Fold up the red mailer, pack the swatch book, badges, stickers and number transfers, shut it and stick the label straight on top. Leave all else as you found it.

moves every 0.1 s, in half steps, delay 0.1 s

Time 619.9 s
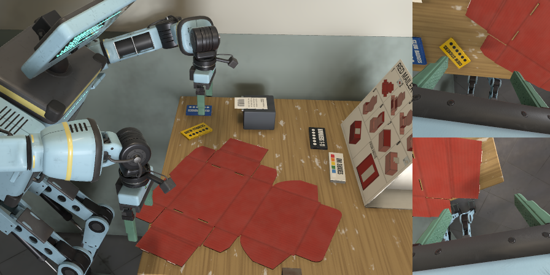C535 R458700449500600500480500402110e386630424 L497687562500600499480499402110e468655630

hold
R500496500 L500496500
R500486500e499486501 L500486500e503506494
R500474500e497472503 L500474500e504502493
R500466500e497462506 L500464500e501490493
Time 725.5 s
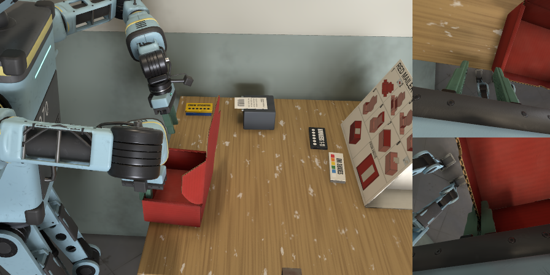C535 R456721483499600500598501482003e465626417 L472698547521597492487494401044e430621619

R510500450500514500500 L505478524492510506500
R513500450500514500500 L505478521493508505500
R513500450500514500500 L505476521493508505500
R513500450500514500500e479506446 L507476522493510505500
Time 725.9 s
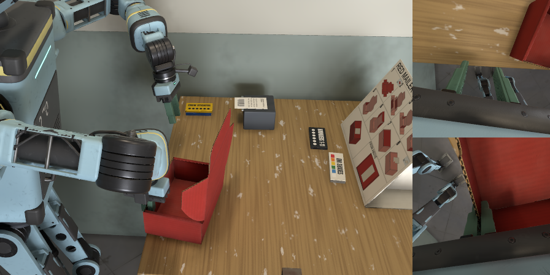C535 R459721471499600500596501472003e463624407 L474693552517597484480488403044e424619624

R513500450501514499500e476516440 L505478524493510505500
R510500453500514497527e476510449 L505480521493508505500
R506502470 L502488513
R504498493500502500500
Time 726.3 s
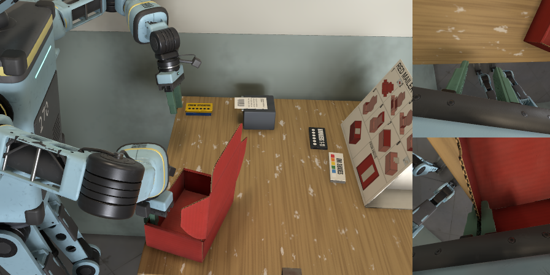C535 R461721460499600501592501461009e458626395 L475688557512597478474482405044e420619627

R500502500
R499496501 L499500501
R500470500499500499500 L486484504503504500500
R500444500 L472468504504506498500
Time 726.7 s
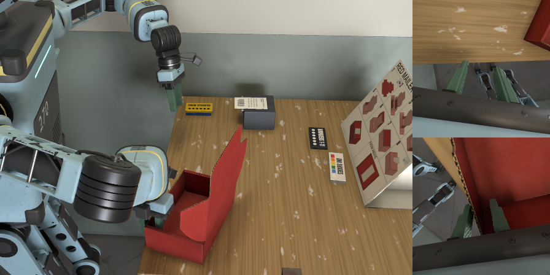C535 R462721459499600501592501461030e457625393 L475687557512597478474481405044e419618627

R500430500500500497500 L466462504506506497500
R501436496499500499494 L468466506504506498500
R516462477 L482478502
R532490456
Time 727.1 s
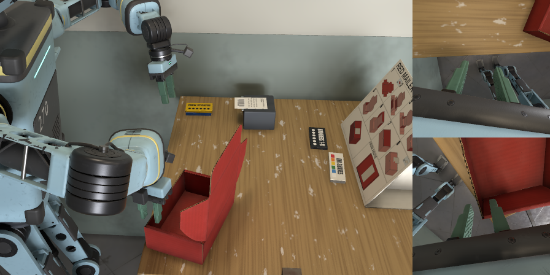C535 R462707459501600500592499461030e455618390 L468680558513597480469485406044e414616630

R540502447500500500494e475494462 L500500500
R537504447e477494469
R521514468500500500494
R508526491
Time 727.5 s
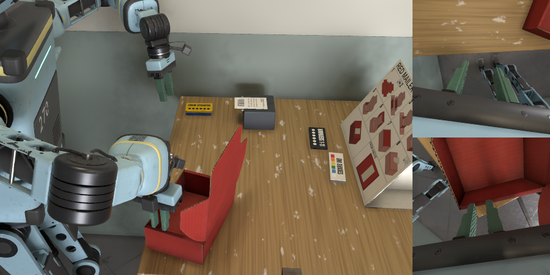C535 R470706448501600500592499461018e450616383 L468679559512597480469485406044e414615630

R501532501500500500496
R500528500
R500528497499502501497 L501502499
hold
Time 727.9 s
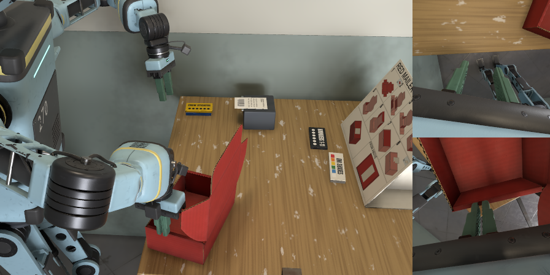C535 R471710448501600501592499461006e450618382 L467679559512597480469485406044e414615630

R503528494497500500500
L506498500501500499500
hold
hold
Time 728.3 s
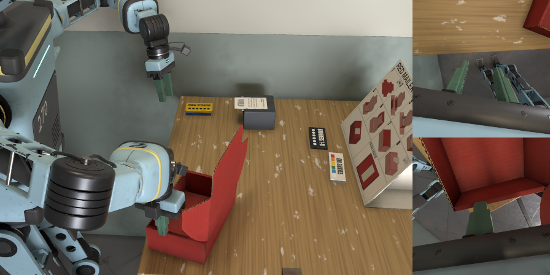C535 R470710448501600501592499461000e450618383 L467679559512597481469485406044e414615630

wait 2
L506498497
L508496497
L510494498
hold
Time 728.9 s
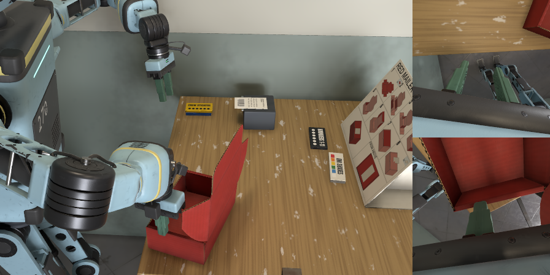C535 R470710448501600501592499461000e450618382 L467679559513597481469486406044e414615630

hold
R501482499499504501500 L490486502501502499500e489488503
R500438503499506501500 L478470504504504498500
R497404519499512499500 L471458506504506498500
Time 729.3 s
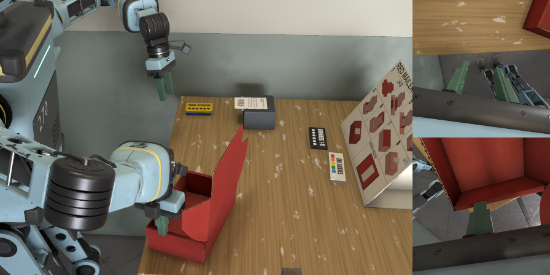C535 R470708448500600500592500460000e450617382 L467678559513597481468486406044e413614630

R487400532499518499500e498446511 L465462506504506498500
R486404539500520500500e502444518 L466466507504506498500
R489406539500522500500e501446520 L471468506504506498500
R490406537499522501500e500450521 L471468506504506498500
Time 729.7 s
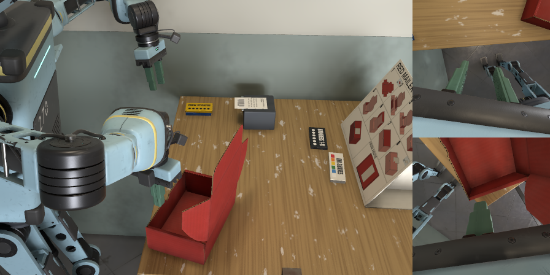C535 R469687454501600500586499449000e449606383 L460668560514598484464490407044e408611632

R490404537499522501500e498448526 L469464504504506498500
R489408536501522501500e496448526 L469466504504506498500
R490414534501520501500 L471470506503506500500
R494446522500512500500 L483482504
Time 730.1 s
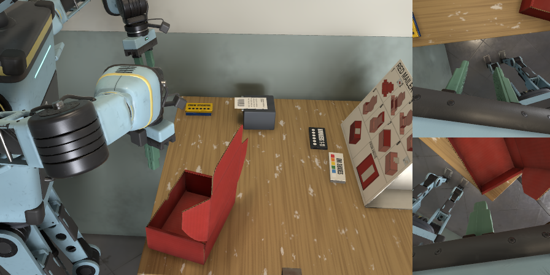C535 R467666462501600500576499435000e448594388 L453661561515598486459494409044e403609634

L496494502501500501500
hold
hold
hold
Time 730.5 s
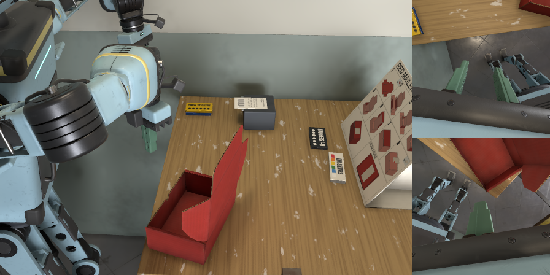C535 R466659464501600500573499431000e448591391 L451658562515598487458494409044e402609634

hold
L499502501
L497504500
L497504500
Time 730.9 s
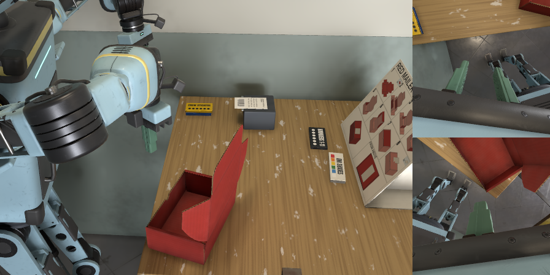C535 R466659464501600500573499431000e448591390 L451658562515598487458494409044e402609634

R500500500
hold
hold
hold
B500501496
